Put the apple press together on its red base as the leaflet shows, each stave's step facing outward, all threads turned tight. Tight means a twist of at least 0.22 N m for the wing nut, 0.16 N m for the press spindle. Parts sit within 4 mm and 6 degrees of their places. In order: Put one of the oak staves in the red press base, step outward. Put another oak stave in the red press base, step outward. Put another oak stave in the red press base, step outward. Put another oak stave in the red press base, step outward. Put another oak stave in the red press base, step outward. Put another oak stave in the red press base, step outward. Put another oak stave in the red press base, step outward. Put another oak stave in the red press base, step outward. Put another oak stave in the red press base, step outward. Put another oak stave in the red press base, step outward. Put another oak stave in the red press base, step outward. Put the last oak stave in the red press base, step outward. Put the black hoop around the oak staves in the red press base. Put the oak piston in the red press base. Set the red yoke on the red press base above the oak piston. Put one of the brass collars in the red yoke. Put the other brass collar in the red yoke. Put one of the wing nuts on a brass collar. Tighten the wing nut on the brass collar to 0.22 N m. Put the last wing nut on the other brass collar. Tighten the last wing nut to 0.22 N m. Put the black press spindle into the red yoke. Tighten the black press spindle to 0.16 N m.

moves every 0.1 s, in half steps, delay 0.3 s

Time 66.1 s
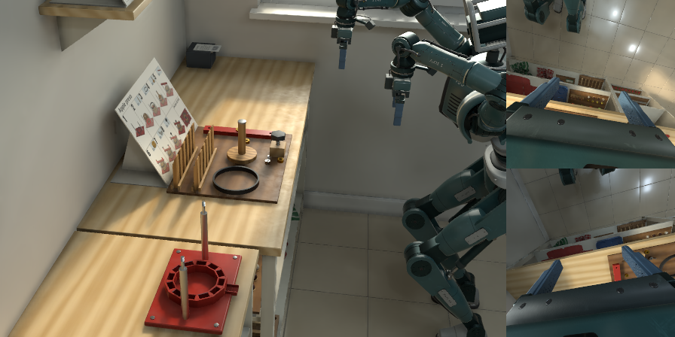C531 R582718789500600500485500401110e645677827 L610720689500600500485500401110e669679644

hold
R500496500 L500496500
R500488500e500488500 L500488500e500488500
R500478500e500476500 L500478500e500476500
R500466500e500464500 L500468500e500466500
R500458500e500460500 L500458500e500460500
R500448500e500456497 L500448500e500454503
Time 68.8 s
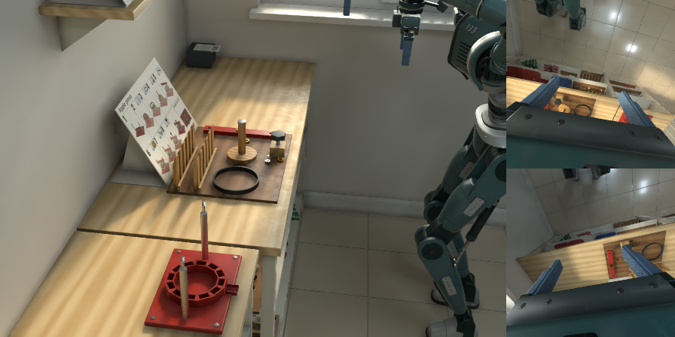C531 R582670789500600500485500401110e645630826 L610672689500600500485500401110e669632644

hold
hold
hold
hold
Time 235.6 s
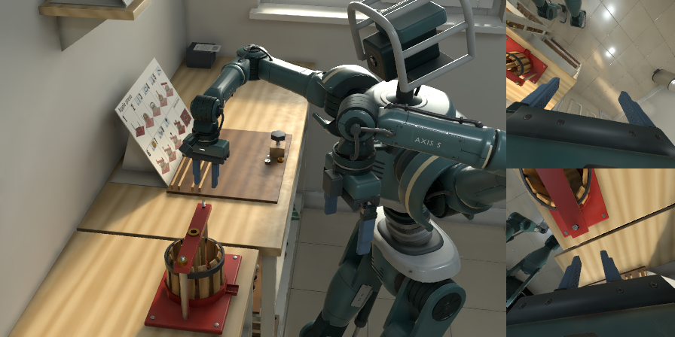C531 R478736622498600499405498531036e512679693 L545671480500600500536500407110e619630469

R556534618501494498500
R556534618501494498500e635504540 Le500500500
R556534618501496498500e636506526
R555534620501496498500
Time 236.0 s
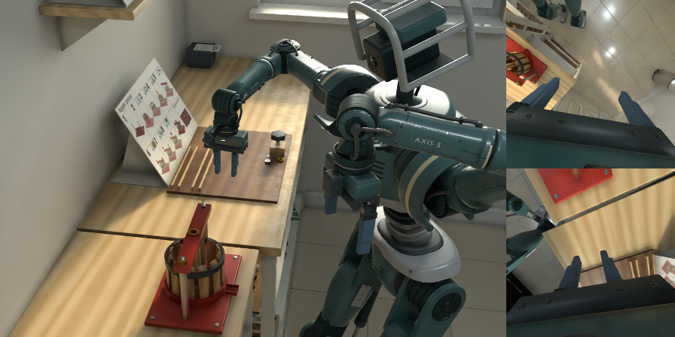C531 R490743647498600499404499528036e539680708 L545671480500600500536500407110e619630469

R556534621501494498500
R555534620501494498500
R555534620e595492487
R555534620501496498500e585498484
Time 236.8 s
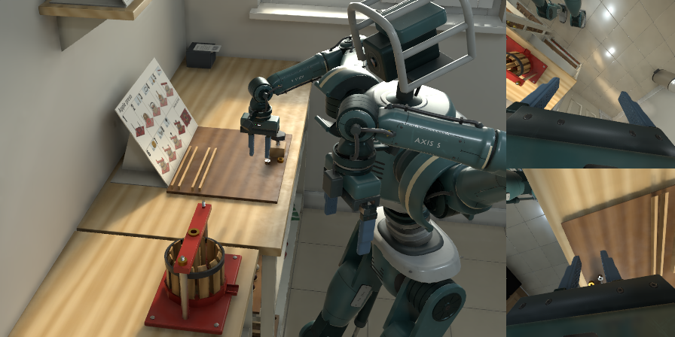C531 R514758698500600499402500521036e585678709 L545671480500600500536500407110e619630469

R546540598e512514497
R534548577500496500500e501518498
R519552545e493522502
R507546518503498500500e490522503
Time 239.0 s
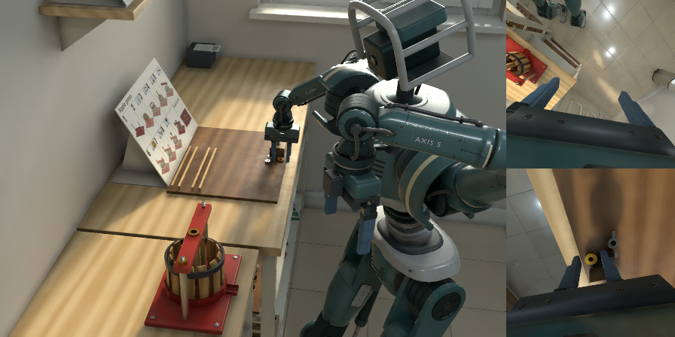C531 R530785731498600500401498516035e588687707 L545671480500600500536500407110e619630469

hold
hold
hold
hold
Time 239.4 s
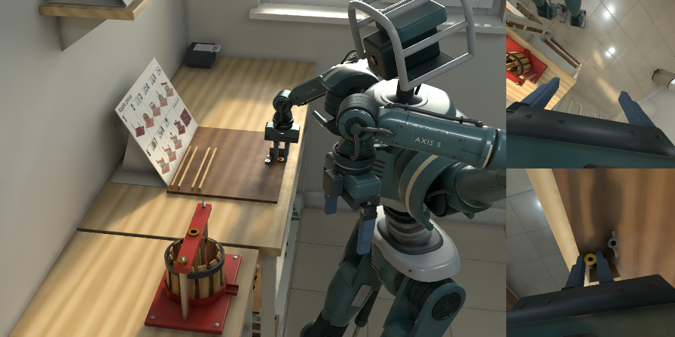C531 R530785731498600500401498516021e588687707 L545671480500600500536500407110e619630469

R500474497e512494497
R497448490
R486434466
R475436438
R464444412e504474501
R456448396e495488504
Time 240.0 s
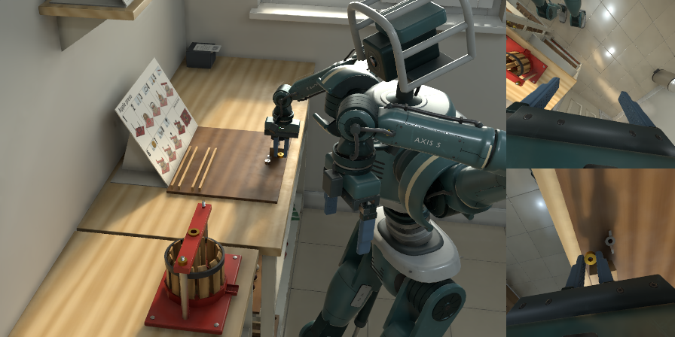C531 R528776728498600500401498516021e590683707 L545671480500600500536500407110e618630469

R452450388
R452450388
R455450388498500499500e457498513
R455450388e446504514
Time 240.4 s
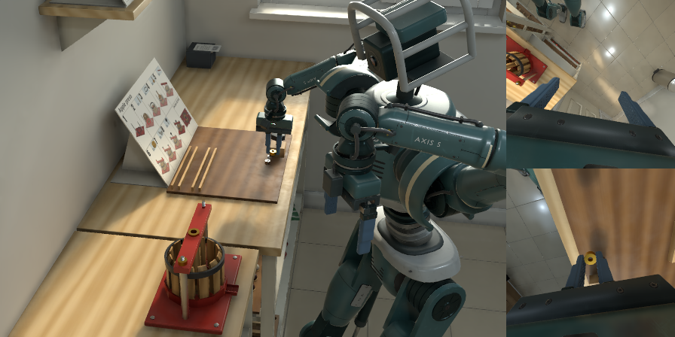C531 R519764708498600500401498516021e589679707 L545671480500600500536500407110e619630469

R452450388e431508515
R452450388e414512517
R452450388
R454450389
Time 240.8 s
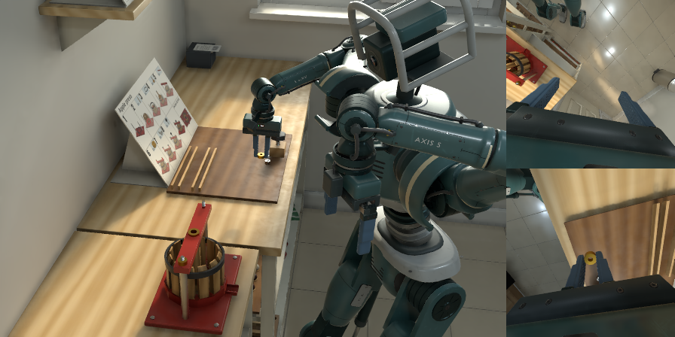C531 R510753684498600500401498516021e578679710 L545671480500600500536500407110e619630469

R454452389
R455450388
R453450386
R452450388
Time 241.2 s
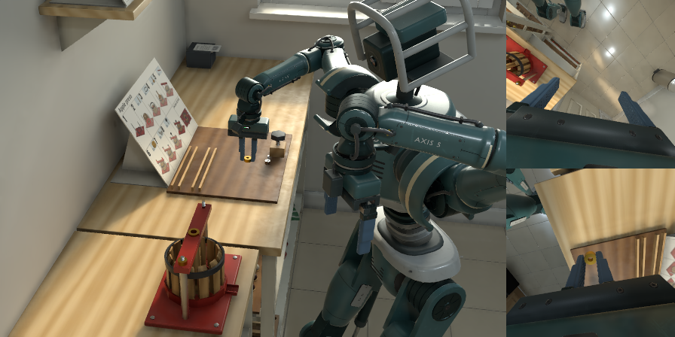C531 R500743660499600500401499516021e555680711 L545671480500600500536500407110e619630469

R452450388
R454450389501500498500
R455450388e383476416
R454450389e398468409
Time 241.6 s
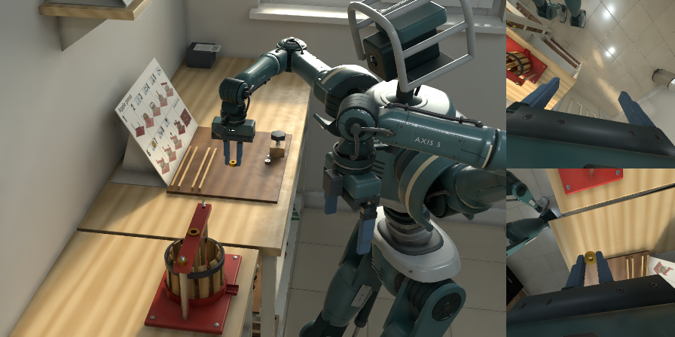C531 R489732636499600500401499516021e526679702 L545671480500600500536500407110e619630469

R456452393
R461462402
R471488425497500500500
R479516451
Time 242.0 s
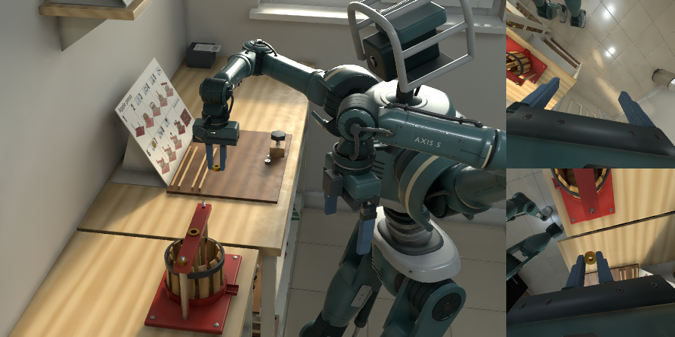C531 R480721613500600501401500516021e503674683 L545671480500600500536500407110e619630469

R488536476
R496540492
R500528500
R502514501
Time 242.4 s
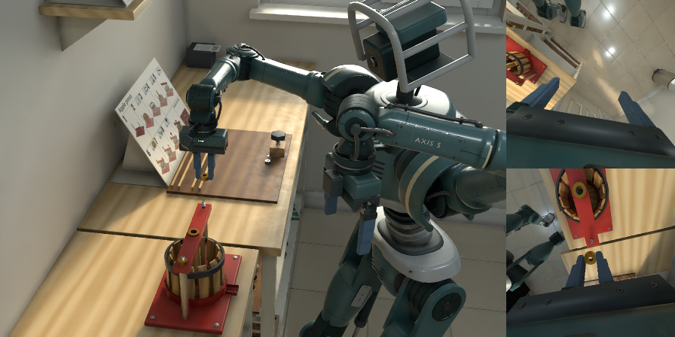C531 R475723601500600500401500516021e496674673 L545671480500600500536500407110e619630469

hold
hold
hold
hold
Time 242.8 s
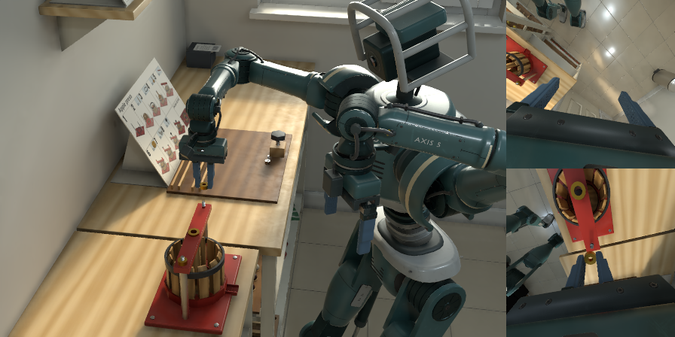C531 R475727601500600500401500516021e496675673 L545671480500600500536500407110e619630469

hold
R497502500
R494506501
R494510501499500502500
R497510500
R500510500
R500512500
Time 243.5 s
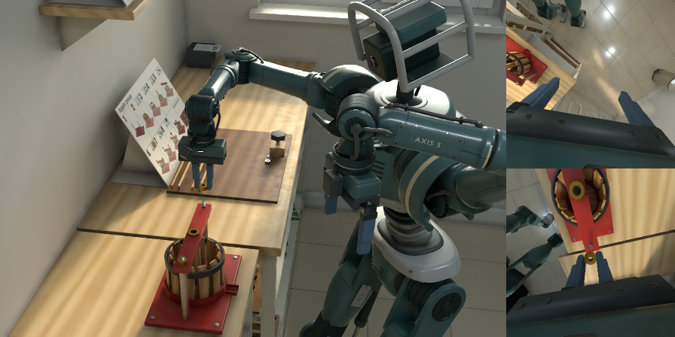C531 R474728601499600499401499516021e496676673 L545671480500600500536500407110e619630469

R500512500
R500512500
R500512500
R500512500
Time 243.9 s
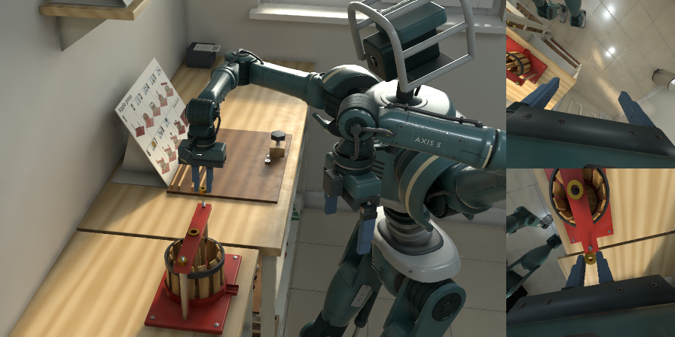C531 R474730601499600499401499516021e496677674 L545671480500600500536500407110e619630469

R500510500
R500510500
R500512500
R500512500
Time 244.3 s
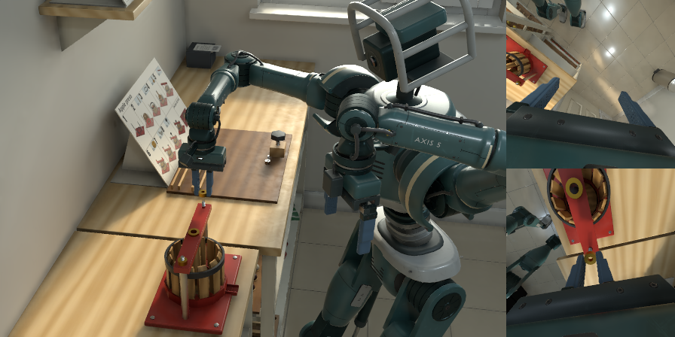C531 R474733601499600499401499516021e496678674 L545671480500600500536500407110e619630469

R500512500
R500512500
R500512500
R500512500
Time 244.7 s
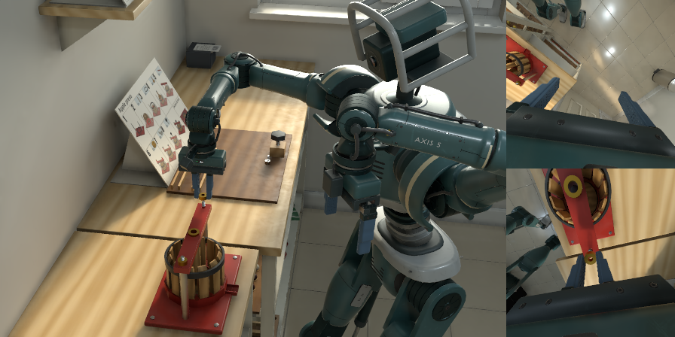C531 R474735601499600499401499516021e496679674 L545671480500600500536500407110e619630469

R500512500
R500510500
R500510500
R500512500
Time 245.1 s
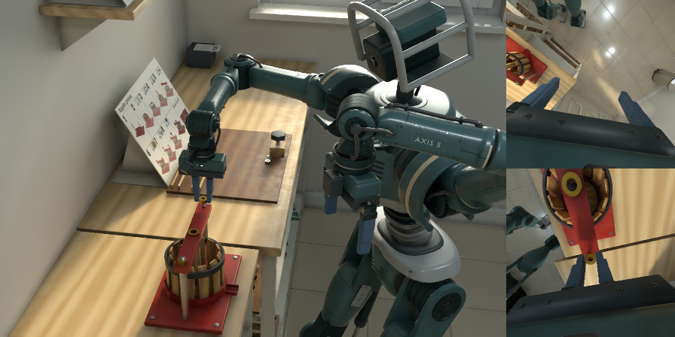C531 R474738601499600499401499516021e496680674 L545671480500600500536500407110e619630469

R500512500
R500512500
R500510500
R500508500
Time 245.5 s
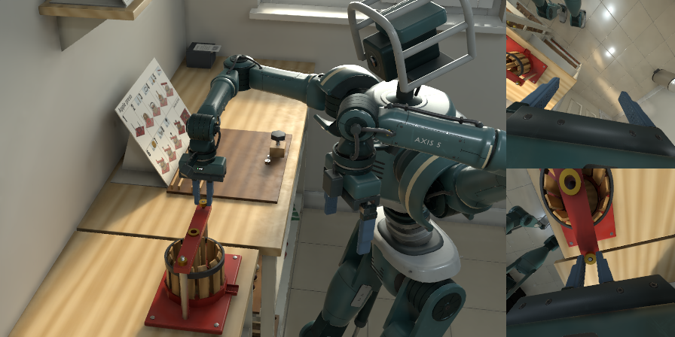C531 R474740601499600499401499516021e496681674 L545671480500600500536500407110e619630469

R500504500500500500515
hold
hold
hold
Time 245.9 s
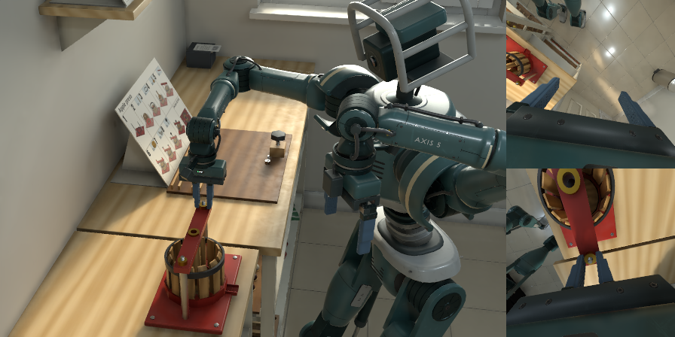C531 R474742601499600499401499516023e496681673 L545671480500600500536500407110e619630469

hold
hold
R500472500
R502448504
R505444519500506500500e511474516
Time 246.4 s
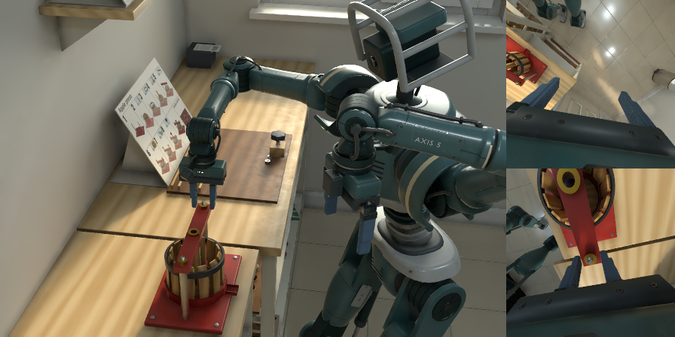C531 R474742601499600499401499516036e496682673 L545671480500600500536500407110e619630469

R514462541501514498516
R524490571500526500500
R534518597500534500500
R539532613501540498500
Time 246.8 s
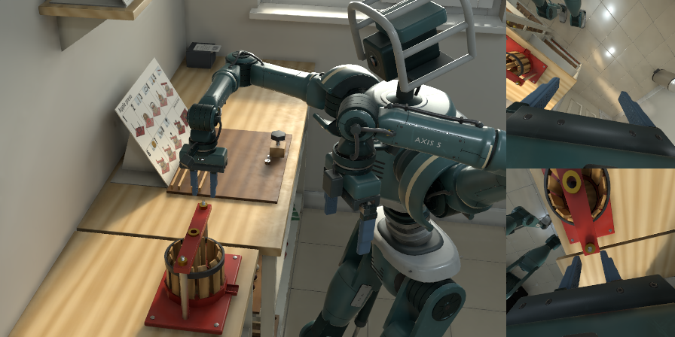C531 R475732606499600499402499520036e498677677 L545671480500600500536500407110e619630469

R541536617501542498500
R542536620501544498500
R543536621501544498500
R542536620500542500500
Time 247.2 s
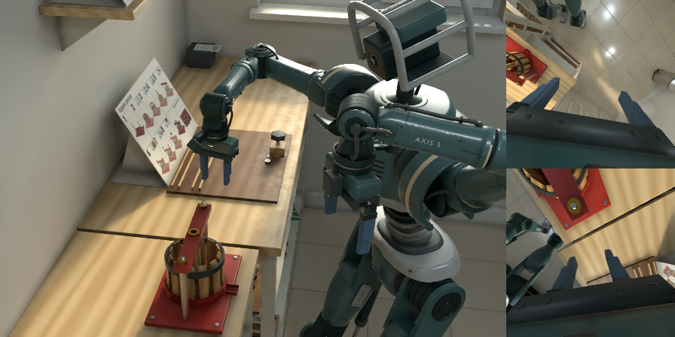C531 R483737628499600499412499547052e515680696 L545671480500600500536500407110e619630469

R542536620500542500500e626500549
R542536620503542500500e626500536
R542536620501544498500e620498521 Le499500502
R542536620501544498500e610492511
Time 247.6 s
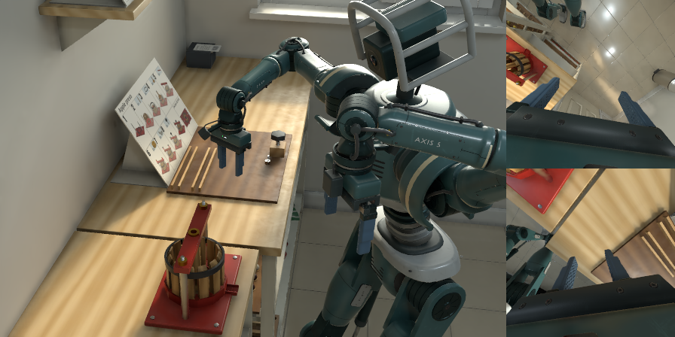C531 R492745654499600500431500572052e542680709 L545671480500600500536500407110e619630469

R542536620500542500500e600494501
R543538621500542500500e589492495
R543536621500544500500e574492491
R542536620503544500500e560498491
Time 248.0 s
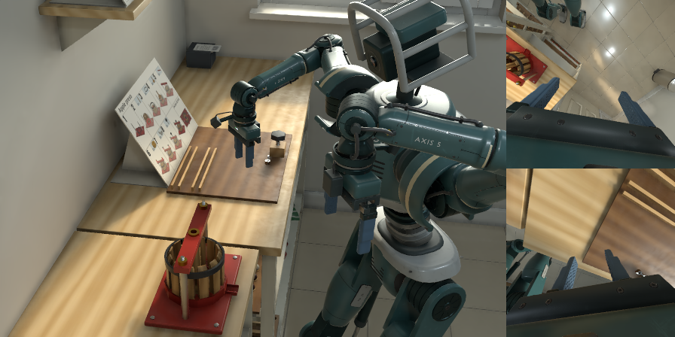C531 R502753679500600500457500590052e566679712 L545671480500600500536500407110e619630469

R542536620503542500500e547500491
R540536619500542500500e539506492
R540536616500542500500e526512495
R535544600500536500500
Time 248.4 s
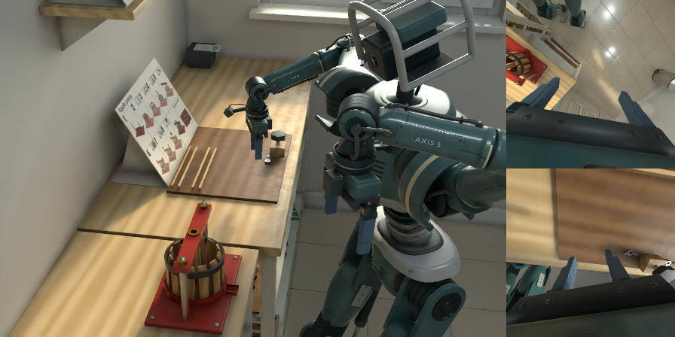C531 R511761705500600500487500599052e580678710 L545671480500600500536500407110e619630469

R526550575502526501500
R513550543503514500500
R505544516
R500530503
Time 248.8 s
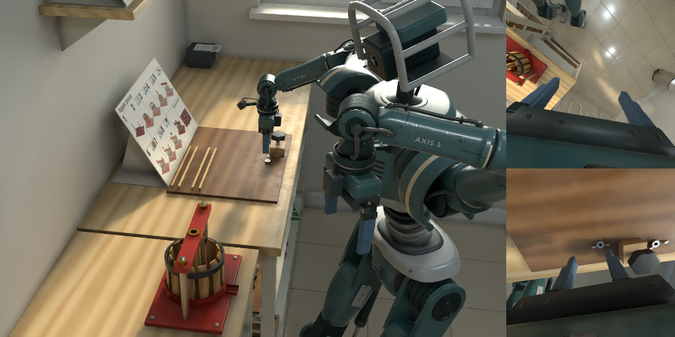C531 R518770726500600499514501599052e583681709 L545671480500600500536500407110e619630469

R500514500500500500500
hold
R500500500
hold
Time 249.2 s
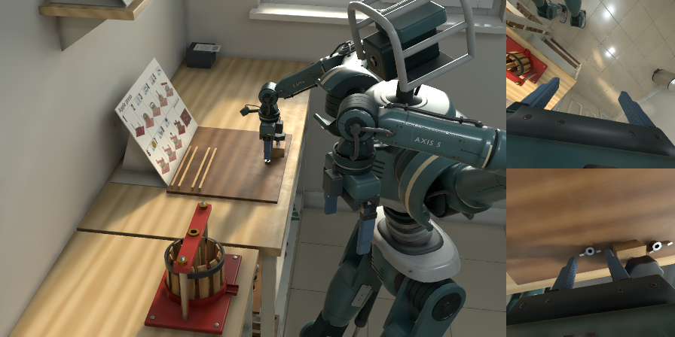C531 R519777728501600500516500599052e580683710 L545671480500600500536500407110e619630469

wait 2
R498514499503500502500e504512498
R497528498506500505500e497514500
R497532498e494510501
R498526499
R500514500
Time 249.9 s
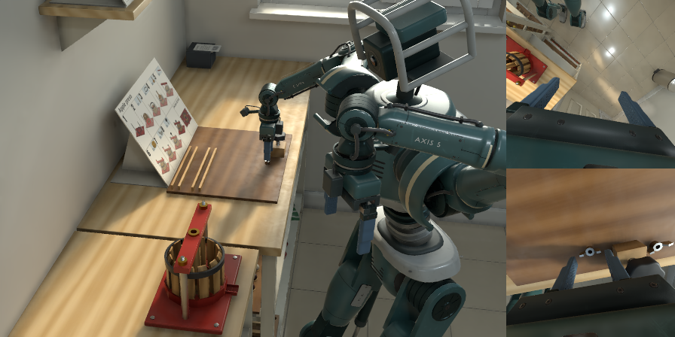C531 R519779728499600501516499599052e580684710 L545671480500600500536500407110e619630469

R502506501
hold
R500500500500500500460
R500500500500500500460
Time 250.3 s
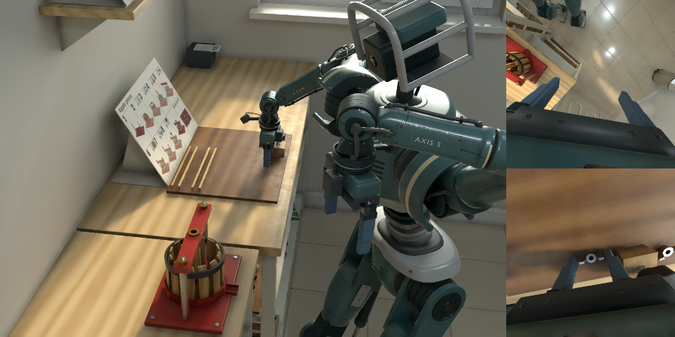C531 R519783727498600503516498599052e579686710 L545671480500600500536500407110e619630469

R500500500500500500460
R500500500500500500490
R500500500500500500490
R500500500500500500490
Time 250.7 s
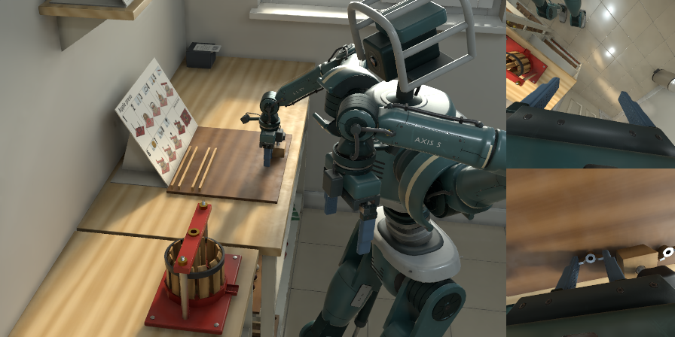C531 R519783727498600503516498599041e579686710 L545671480500600500536500407110e619630469

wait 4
R498472499
R498442493500498500500
R494422475500490500500e526474495
R488416453498480499500e526474495
R478426423498464499500e512476497 Le501500498
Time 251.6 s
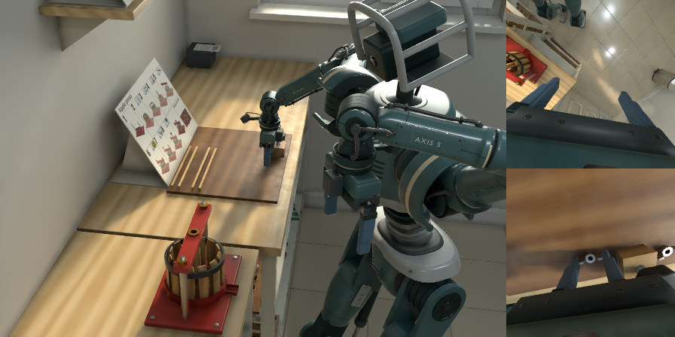C531 R518780727498600503516497599041e581683710 L545671481500600500536500407110e619630469

R471444397498452499500e494480501
R465458380498446499500e481488505
R464464376498444499500e466492509
R463468374500444500500e447500510
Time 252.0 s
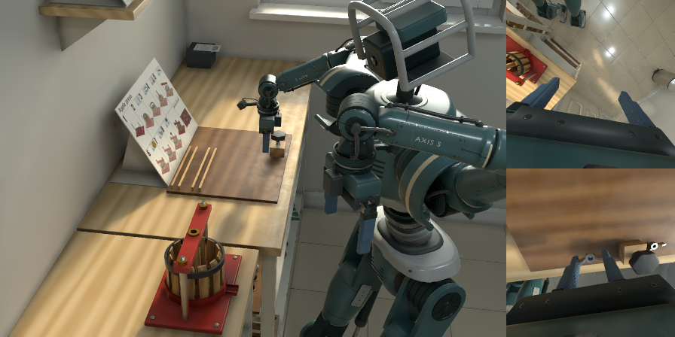C531 R515763715498600502496498600041e584678709 L545671480500600500536500407110e619630469

R465468375498444499500e434506510
R465466375498442499500e424506510
R463466374498442499500e408508508
R463468374498444499500
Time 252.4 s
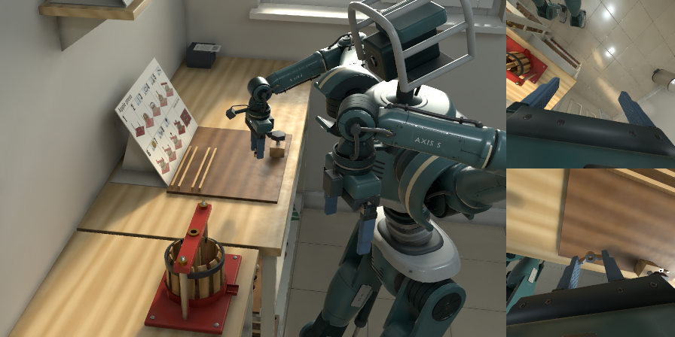C531 R507756689498600502457497590041e574677711 L545671480500600500536500407110e618631469

R463466374498444499500
R465466375498444499500
R465466375500444500500
R465466375500444500500
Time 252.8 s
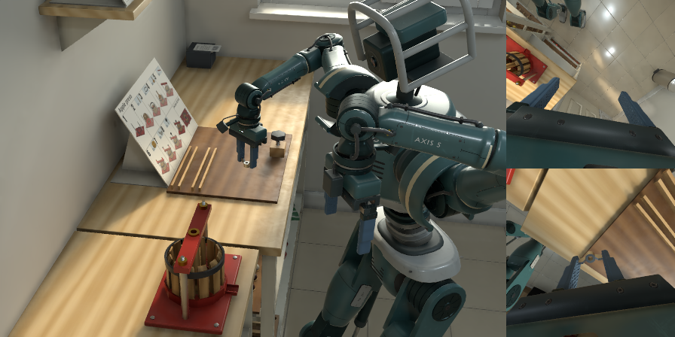C531 R499748662498600500424498565041e551679711 L545671480500600500536500407110e618631469

R465466375500442500500
R465466375498442499500e374496421
R464466376498444499500e384490409
R464468376500444500500e397486398 Le499500502
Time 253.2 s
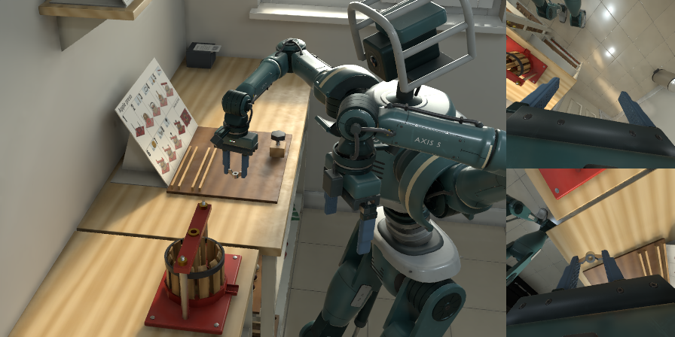C531 R492741636499600500404499528041e522681700 L545671480500600500536500407110e618631469

R465468375500444500500e409486392
R465466375500444500500e422482385
R465464375497442500500
R465466375497442500500
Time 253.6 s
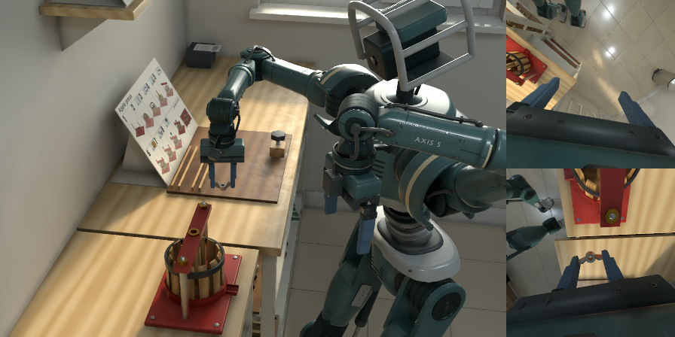C531 R484734609500600500401500486041e499678679 L545671480500600500536500407110e619630469

R465466375500444500500
R465466375500444500500
R463466374499444502500
R464468379499446502500
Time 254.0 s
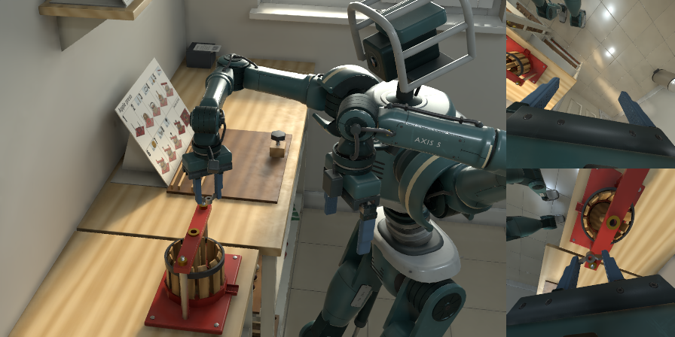C531 R476727583500600500416500446041e488675653 L545671480500600500536500407110e619630470

R467474389499448502500
R473496414499460502500
R481522440499474502500
R487540470499486502500
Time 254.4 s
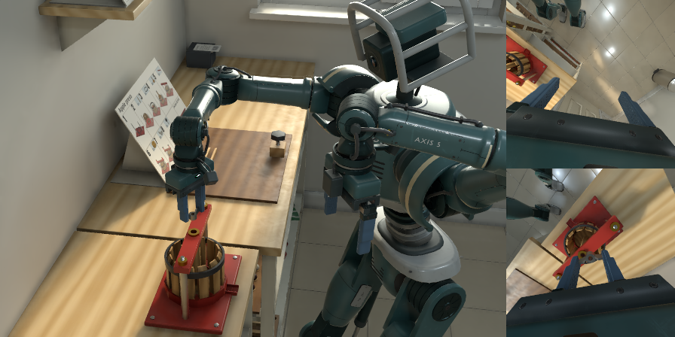C531 R469720557501600501444501417041e486672626 L545671480500600500536500407110e619630470

R493544492
R497530500
R499516502
hold
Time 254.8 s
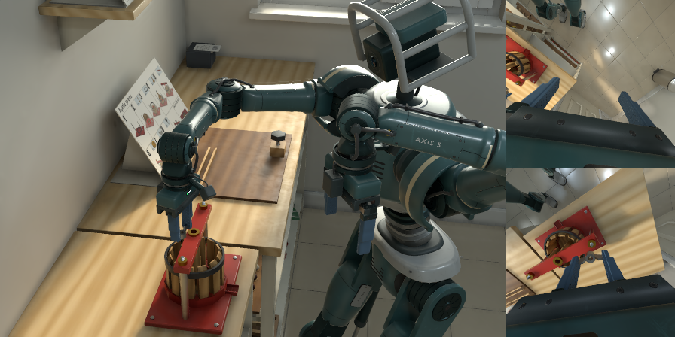C531 R466724546500600500459500409041e487675617 L545671480500600500536500407110e619630470

hold
hold
hold
hold
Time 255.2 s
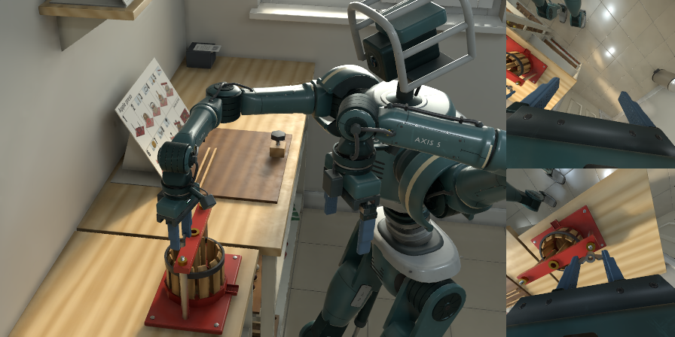C531 R465727546500600500459500409041e487676617 L545671480500600500536500407110e619630470

R500500500497500500500
R500500500496500499500
R500502500494500498500
R500506500
R500512500
R500514500
